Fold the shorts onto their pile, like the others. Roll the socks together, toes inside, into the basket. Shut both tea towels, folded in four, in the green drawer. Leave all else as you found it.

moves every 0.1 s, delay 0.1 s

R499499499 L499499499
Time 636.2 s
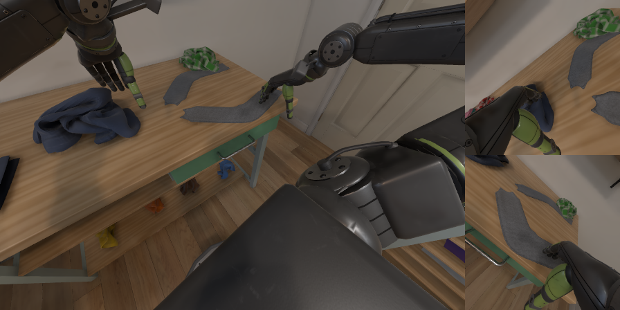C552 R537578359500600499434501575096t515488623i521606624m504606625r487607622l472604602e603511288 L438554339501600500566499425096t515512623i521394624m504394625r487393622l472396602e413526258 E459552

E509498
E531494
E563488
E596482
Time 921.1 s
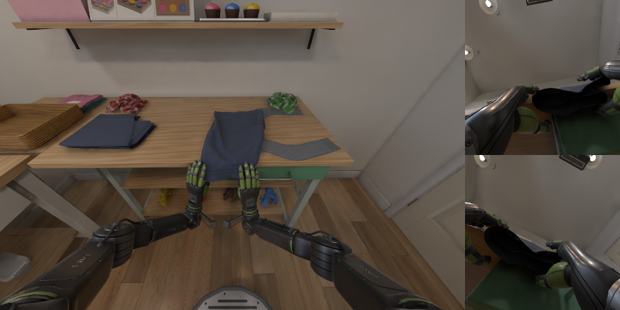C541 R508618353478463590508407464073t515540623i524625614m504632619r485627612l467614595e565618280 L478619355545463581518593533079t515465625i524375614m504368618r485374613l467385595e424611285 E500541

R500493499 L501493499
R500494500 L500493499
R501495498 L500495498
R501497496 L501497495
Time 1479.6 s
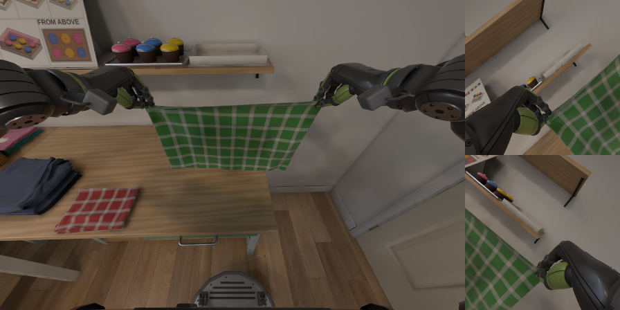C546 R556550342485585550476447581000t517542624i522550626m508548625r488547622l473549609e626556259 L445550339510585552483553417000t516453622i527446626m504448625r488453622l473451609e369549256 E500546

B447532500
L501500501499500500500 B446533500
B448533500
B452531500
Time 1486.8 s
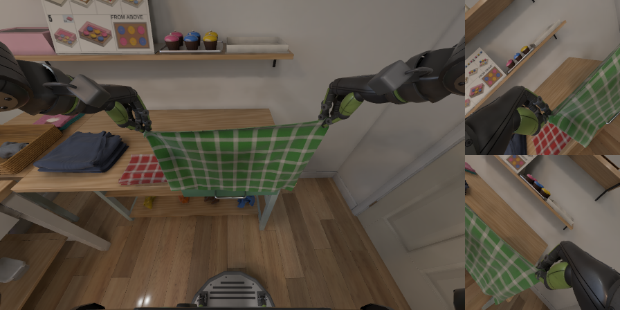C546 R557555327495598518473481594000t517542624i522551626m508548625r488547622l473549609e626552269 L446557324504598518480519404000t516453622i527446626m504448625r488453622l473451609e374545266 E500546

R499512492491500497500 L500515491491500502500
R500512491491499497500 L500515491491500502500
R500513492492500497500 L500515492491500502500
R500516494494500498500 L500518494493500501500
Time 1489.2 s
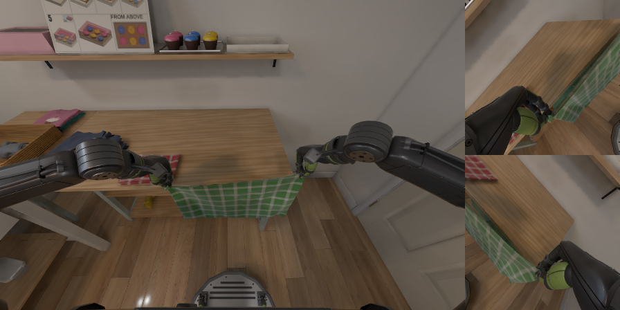C546 R557603324503599490472511595000t517542624i522551626m508548625r488547622l473549609e627565265 L446607318498599490480490403000t516453622i527446626m504448625r488453622l473451609e373559264 E500546

hold
hold
R500505500 L500505499
R500512501501500500500 L500510499
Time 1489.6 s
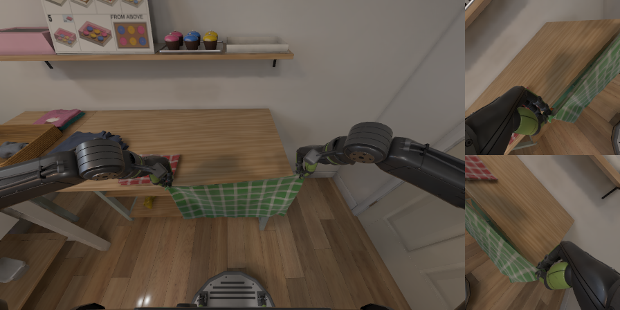C546 R557603324502599490472511595000t517542624i522551626m508548625r488547622l473549609e627565265 L446607318498599490480490403000t516453622i527446626m504448625r488453622l473451609e373559265 E500546

R500515502 L499513500
R500514501 L499513500501500500500
R499514501501499499500 L499513500
R499514501 L499512499501500500500
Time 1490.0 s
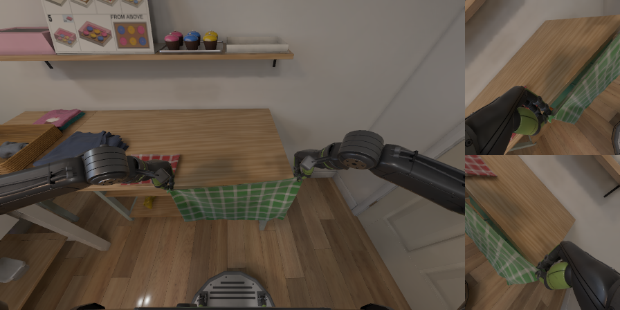C546 R557609325502600490472510596000t517542624i522551626m508548625r488547622l473549609e627567265 L446612318498599490480490403000t516453622i527446626m504448625r488453622l473451609e373561264 E500546

R500514502501500500500 L500512500
R500514502 L500512500501500500500
R500513506501500500500 L500510504502500500500
R500512510502500500500 L499509508502500499500
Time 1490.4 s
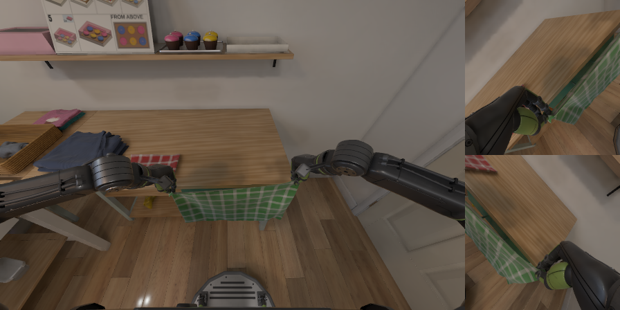C546 R556615326503600492472509595000t517542624i522551626m508548625r488547622l473549609e626570265 L446618319498600491480491402000t516453622i527446626m504448625r488453622l473451609e374563264 E500546

R500512512503500501500 L499508509502500499500e501501502
R500512512503500501500 L500507509503500500500e502501504
R500511511 L500507509503500500500e502502504
R500511511502500500500 L500507510
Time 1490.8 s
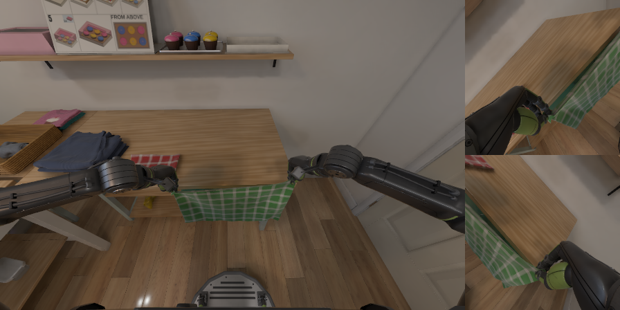C546 R556622332502600495472505596000t517542624i522551626m508548625r488547622l473549609e625573266 L446623323499600495480495402000t516453622i527446626m504448625r488453622l473451609e374564265 E500546

R500507513 L499505512502500499500
R500502514502500501500 L499502514
R500500515 L499501514501500500500
R501501514 L500500514501500500500
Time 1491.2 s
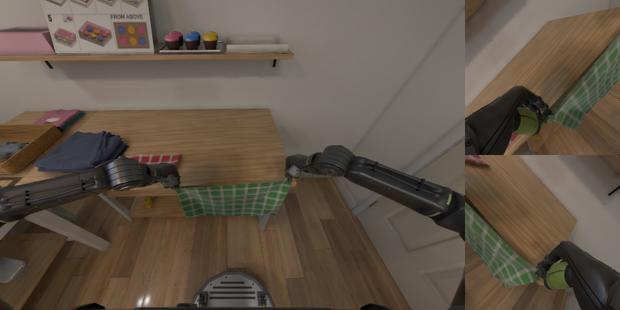C546 R556625338501600497472503596000t517542624i522551626m508548625r488547622l473549609e623575269 L446625329500600497480497402000t516453622i527446626m504448625r488453622l473451609e376566268 E500546

R500500514501500500500 L500500514501500500500
R500500514 L500500514501500500500
R500500514502500500500 L500501514
R500501514 L499501515502500500500
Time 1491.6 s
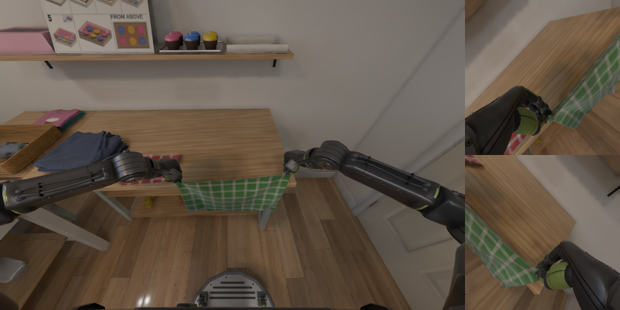C546 R556626345501600498472502596000t517542624i522551626m508548625r488547622l473549609e621576272 L446626336500600498480498402000t516453622i527446626m504448625r488453622l473451609e378567271 E500546

R500501514 L499500515
R500500515501500500500 L499500514
R500499515 L500500515
R500499516 L500499516
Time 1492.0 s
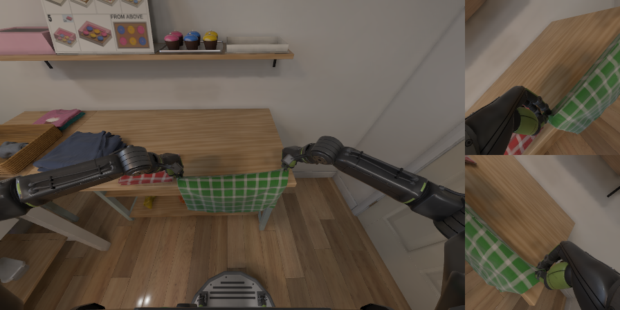C546 R556626351501600500472500596000t517542624i522551626m508548625r488547622l473549609e619577274 L446627342500600499480499402000t516453622i527446626m504448625r488453622l473451609e379567273 E500546

R500499516 L499498516
R500499516e492498511 L499498516
R500499516 L499499516
R500498516 L500499516
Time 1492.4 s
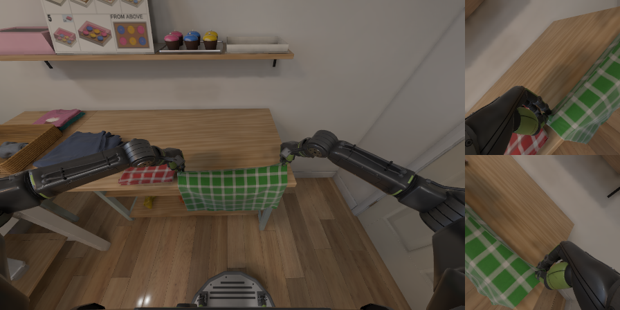C546 R556627359501600500472500596000t517542624i522551626m508548625r488547622l473549609e614578280 L446627350500600499480499402000t516453622i527446626m504448625r488453622l473451609e382568278 E500546

R500499515 L500499516
R500498516 L499498516
R500498516 L499499516e507497510
R499498516 L499499516
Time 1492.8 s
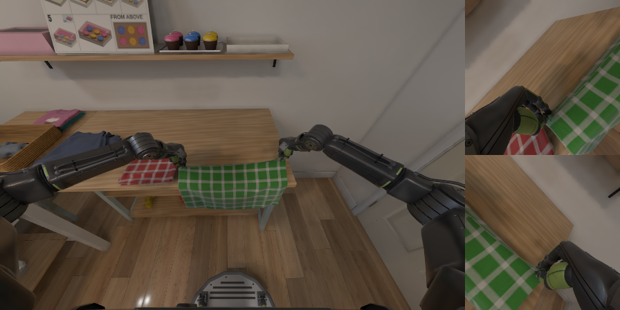C546 R556627365501600500472500596000t517542624i522551626m508548625r488547622l473549609e612578283 L446627356500600499480499402000t516453622i527446626m504448625r488453622l473451609e385568281 E500546

R500499516 L500498516
R500499515 L500498515
R500499508 L500499509
L499499502501500500500
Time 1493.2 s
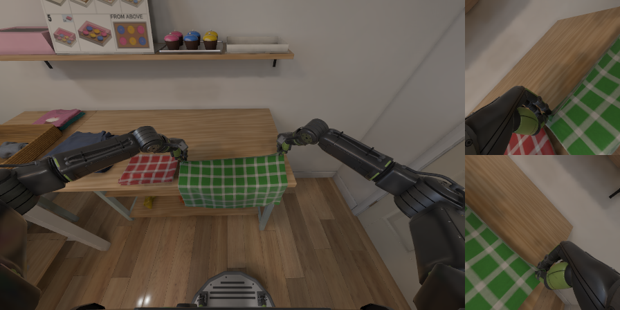C546 R556627373501600500472500596000t517542624i522551626m508548625r488547622l473549609e607578287 L446627364500600499480499402000t516453622i527446626m504448625r488453622l473451609e388568285 E500546

R500498499 L500498498
hold
hold
hold
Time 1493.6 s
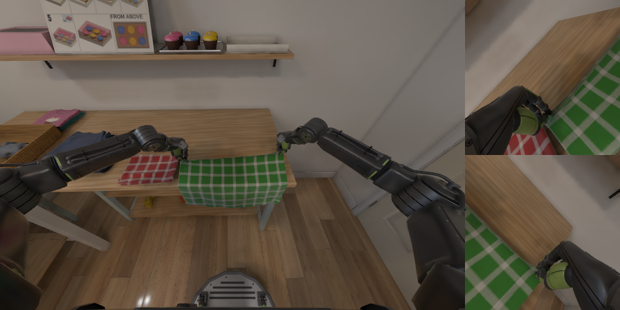C546 R556626373501600500472500596000t517542624i522551626m508548625r488547622l473549609e607578288 L445627364500600500480500402000t516453622i527446626m504448625r488453622l473451609e388568285 E500546

hold
hold
hold
hold
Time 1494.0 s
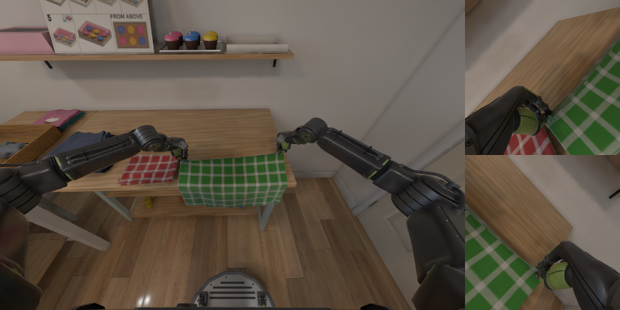C546 R556627373501600500472500596000t517542624i522551626m508548625r488547622l473549609e607578287 L445627364500600500480500402000t516453622i527446626m504448625r488453622l473451609e388568285 E500546

hold
hold
hold
hold
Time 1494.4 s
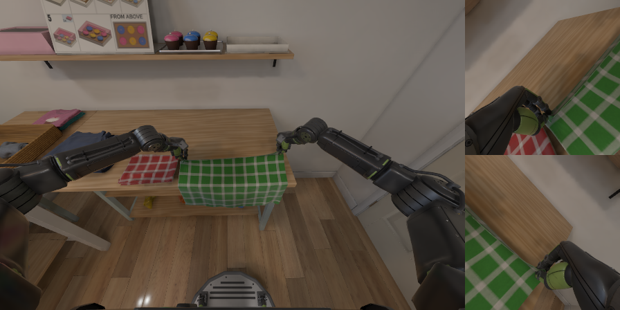C546 R556627373501600500472500596000t517542624i522551626m508548625r488547622l473549609e607578287 L445627364500600500480500402000t516453622i527446626m504448625r488453622l473451609e388568285 E500546

hold
hold
B504500500
B513500500
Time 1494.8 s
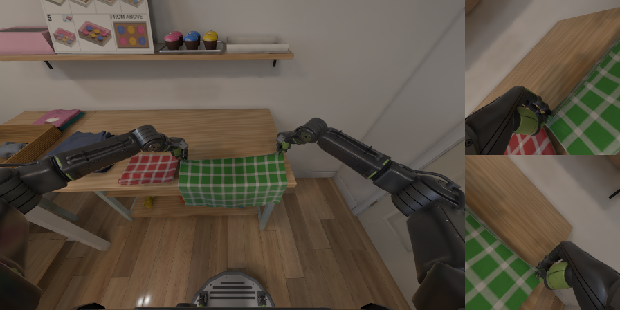C546 R556626374501600501472500596000t517542624i522551626m508548625r488547622l473549609e607578288 L445626365500600500480500402000t516453622i527446626m504448625r488453622l473451609e388568285 E500546

B525501500
B536501500
B543501500
B544501500
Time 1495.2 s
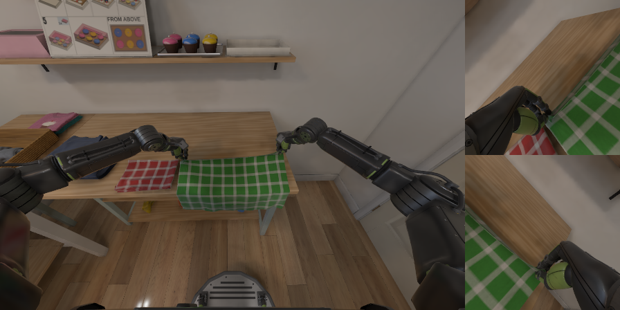C546 R556626374501600501472500596000t517542624i522551626m508548625r488547622l473549609e606578289 L446627365500600500480500402000t516453622i527446626m504448625r488453622l473451609e388568286 E500546

B541501500
B533501500
B522501500
B509500500
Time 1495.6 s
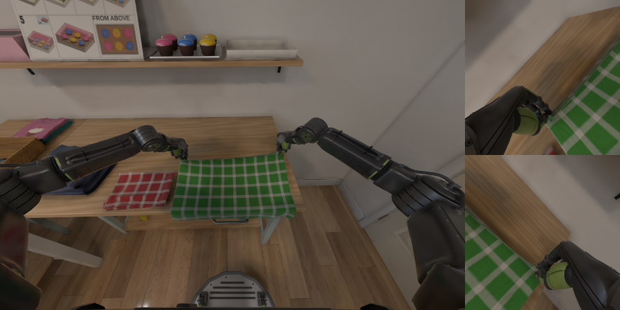C546 R556627372501600500472500596000t517542624i522551626m508548625r488547622l473549609e607578284 L445627363500600500480500402000t516453622i527446626m504448625r488453622l473451609e388567281 E500546

hold
hold
hold
hold
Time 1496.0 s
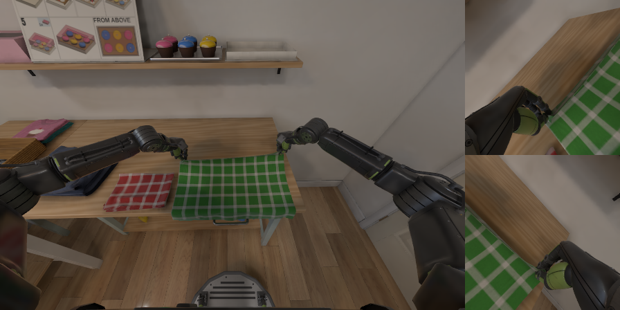C546 R556626373501600501472499596000t517542624i522551626m508548625r488547622l473549609e607578288 L445626364500600500480500402000t516453622i527446626m504448625r488453622l473451609e388568285 E500546

hold
hold
hold
hold
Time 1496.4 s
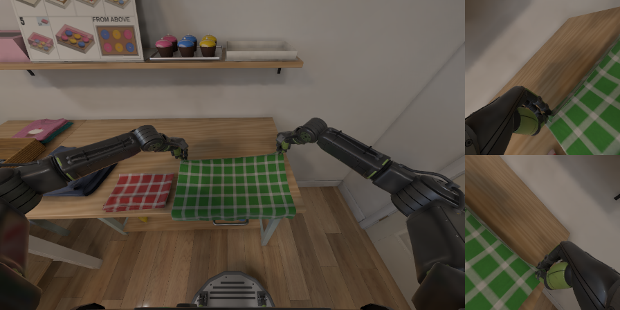C546 R556627373501600500472500596000t517542624i522551626m508548625r488547622l473549609e607578287 L445627364500600500480500402000t516453622i527446626m504448625r488453622l473451609e388568284 E500546

hold
hold
R500500505 L500500505
R499500509499500500500 L500500510499500500500
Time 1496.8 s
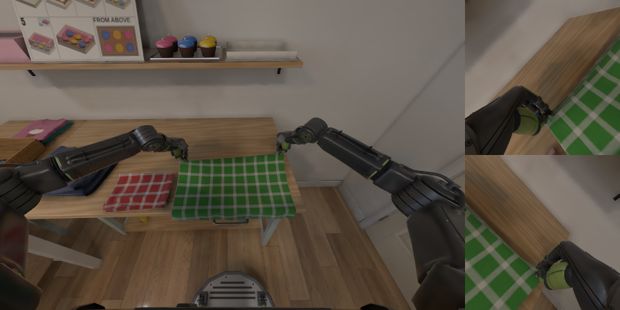C546 R556627374501600500472500596000t517542624i522551626m508548625r488547622l473549609e606578288 L445627365500600500480500402000t516453622i527446626m504448625r488453622l473451609e389568285 E500546

R499499511 L500499512
R500499511499500500500 L500499511
R500500511 L500499510499500500500
R500500511 L499499510
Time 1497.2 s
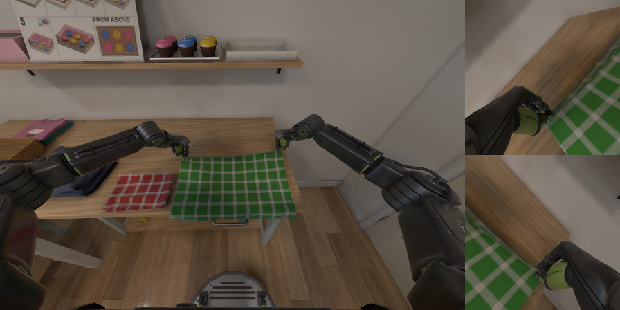C546 R555627379500600499472502596000t517542624i522551626m508548625r488547622l473549609e603578290 L446627370500600499480499402000t516453622i527446626m504448625r488453622l473451609e391568287 E500546

R500499511499500499500 L499499511
R500499510 L500500511500500501500
R500500510 L500500511499500501500
R500500510500500500500 L500500510
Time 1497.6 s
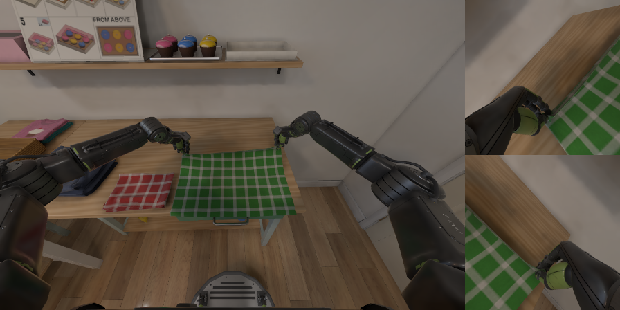C546 R555627384501600497472503596000t517542624i522551626m508548625r488547622l473549609e599578294 L445627375500600497480497402000t516453622i527446626m504448625r488453622l473451609e394568291 E500546

R500499506 L500499506
hold
hold
hold
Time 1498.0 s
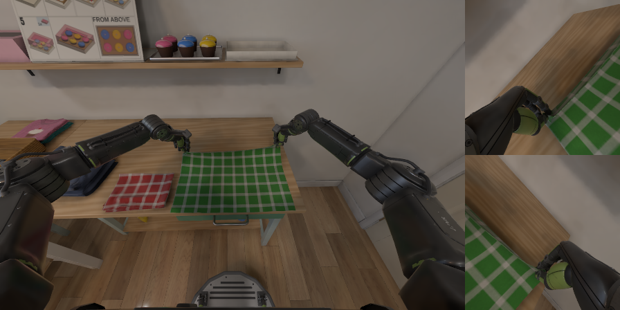C546 R555627386501600497472503596000t517542624i522551626m508548625r488547622l473549609e596577296 L445628377499600497480497402000t516453622i527446626m504448625r488453622l473451609e397568292 E500546

hold
hold
R501500499
hold
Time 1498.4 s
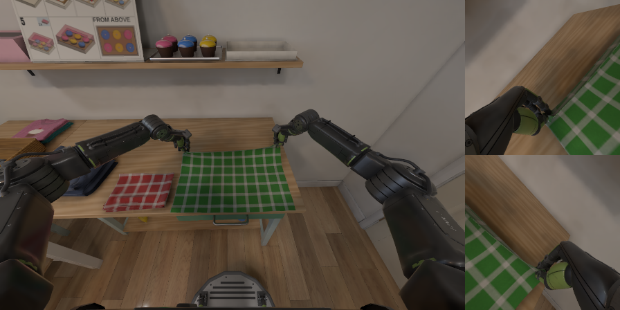C546 R555628386501600497472503596000t517542624i522551626m508548625r488547622l473549609e596577296 L445627377499600497480497402000t516453622i527446626m504448625r488453622l473451609e397568293 E500546

R501499499
hold
hold
hold
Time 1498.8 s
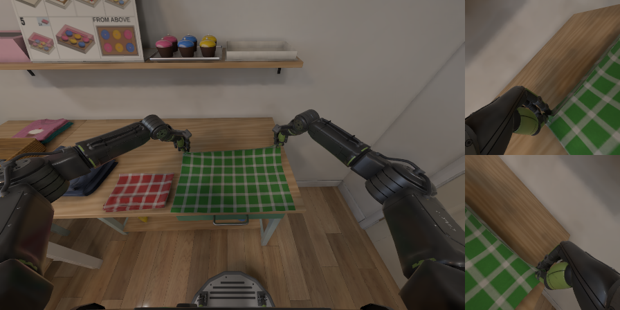C546 R555628386501600497472503596000t517542624i522551626m508548625r488547622l473549609e596577296 L445628377499600497480497402000t516453622i527446626m504448625r488453622l473451609e397568293 E500546

hold
R500499499499500500500
R500499500 L499499500
R500499503 L499500503
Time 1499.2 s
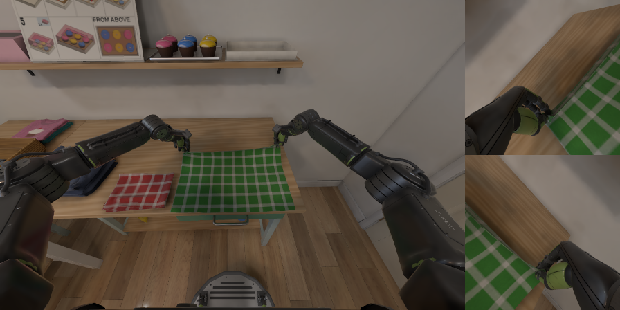C546 R555628386501600496472504596000t517542624i522551626m508548625r488547622l473549609e596577296 L445628377499600497480497402000t516453622i527446626m504448625r488453622l473451609e397568293 E500546

R500499505 L500500506
R500499506500499500500 L500500507
R500499505 L500500505
R500499502
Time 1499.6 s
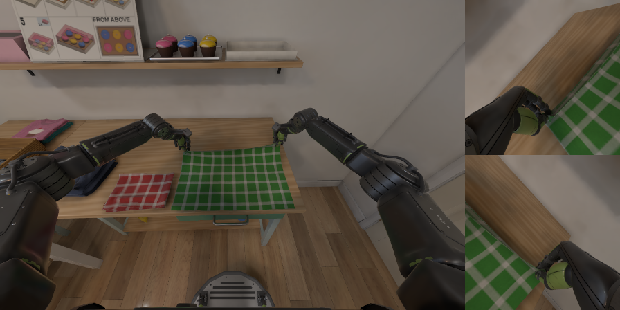C546 R555628389501600496471504596000t517542624i522551626m508548625r488547622l473549609e593577298 L445628380499600497480497402000t516453622i527446626m504448625r488453622l473451609e398569294 E500546

hold
hold
hold
hold
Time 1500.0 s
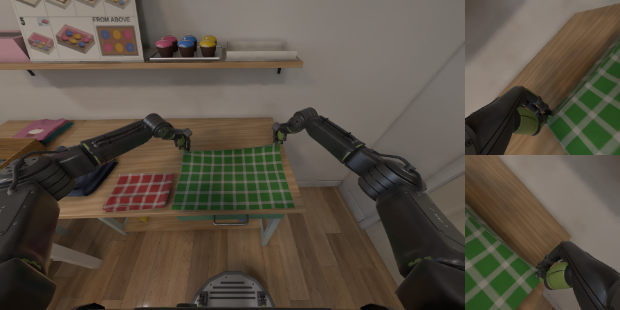C546 R555628390501600496471504596000t517542624i522551626m508548625r488547622l473549609e592577298 L445628381499600497480497402000t516453622i527446626m504448625r488453622l473451609e399569294 E500546

R500496494501500500500 L500497495
R501494489502500501500 L500495490
R502492485503500501500 L500493488
R501492485503500501500 L500493488501499500500
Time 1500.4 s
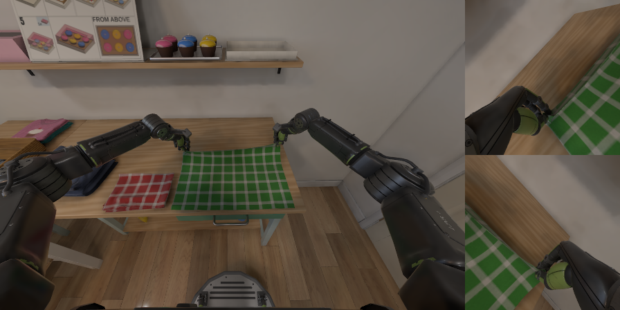C546 R555626386500600499471501596000t517542624i522551626m508548625r488547622l473549609e597577295 L445627378499600497480497402000t516453622i527446626m504448625r488453622l473451609e397568292 E500546

R501493486503500501500 L500494488
R501493486503500501500 L500495488501500500500
R500493486502500501500 L500495489e494495496
R500493486502500501500e511497492 L499494488
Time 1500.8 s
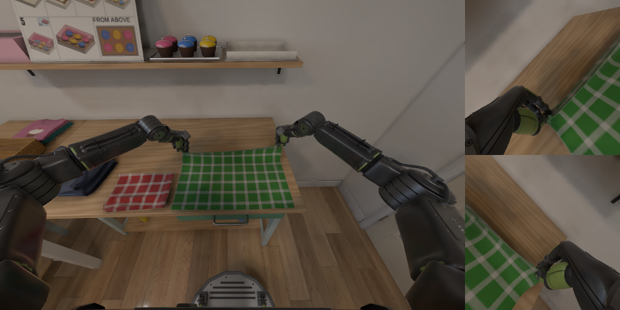C546 R555624381499600503471497596000t517542624i522550626m508548625r488547622l473549609e603578291 L445625373499600499480498402000t516453622i527446626m504448625r488453622l473451609e393567290 E500546

R501493486503500501500 L500494488501500500500
R501492486503500500500 L500494488
R501493485503500500500 L500495488501500500500
R501493485503500501500 L500495489501500499500
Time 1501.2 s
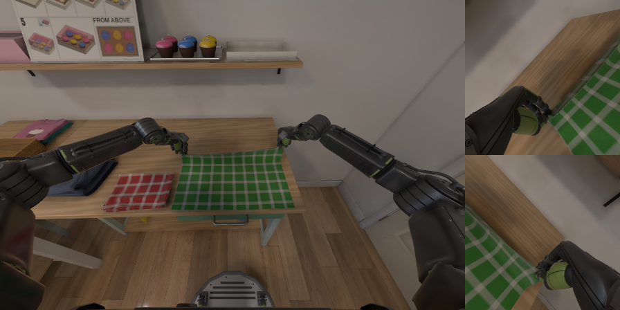C546 R555621376498600507472493596000t517542624i522550626m508548625r488547622l473549609e607577287 L445623369500600500480500402000t516453622i527446626m504448625r488453622l473451609e391566288 E500546

R501494486503500502500 L500496488501500499500
R501493486504500501500 L500495488501500500500
R501493485504500501500 L500495488501500500500
R501494485503500501500 L500496488501500500500
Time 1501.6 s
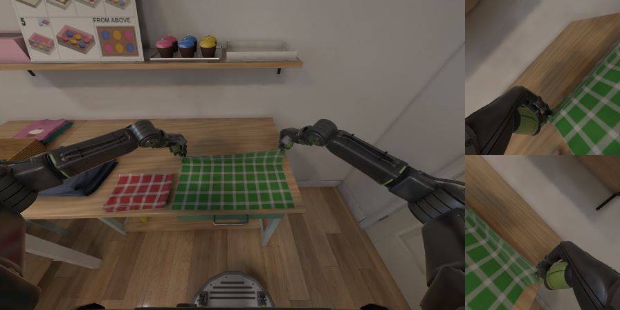C546 R556619370496599512472487595000t517542624i522550626m508548625r488547622l473549609e612578282 L445622365500600501480502402000t516453622i527446626m504448625r488453622l473451609e388566285 E500546

R501494486503500501500 L500496488502500500500
R500493486504500501500 L500496488
R500493485504500501500 L499496488501500500500
R501494485504500501500 L500496488501500500500
